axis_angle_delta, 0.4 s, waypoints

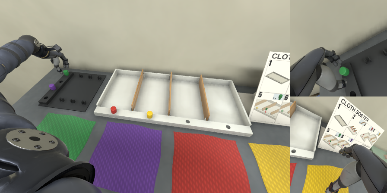R 527 -246 189, 0 0 -100, 100 0 0, 96, tips 15 -12 123, 21 106 124, 4 106 125, -13 107 122, -28 104 102. L 433 796 63, 0 0 -100, -86 -50 0, 44, tips 15 -17 124, 24 -76 125, 6 -76 125, -10 -41 66, -21 -39 60. Base. Head 32 46. Camera 118 43 519, 59 37 -72, 53 -85 0

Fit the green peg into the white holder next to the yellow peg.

right position: 0.0 0.0 0.0
left position: 0.1 0.0 -2.0; rotation: 0.84 -0.19 -0.50 0.3; gripper: 4.4; thumb: 0.0 0.0 0.0; index: 0.0 0.0 0.0; middle: 0.0 0.1 0.0; ring: 0.0 0.0 0.0; little: 0.0 0.0 0.0
head: -0.1 0.0
